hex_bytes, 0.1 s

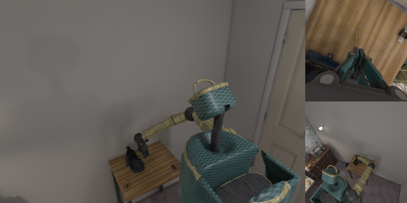R -121 1203 1324, 19 97 17, 64 0 -77, 1. Camera 1313, -2 45 89, 100 5 0

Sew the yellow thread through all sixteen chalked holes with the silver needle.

7E27FF8048037EE800FFF
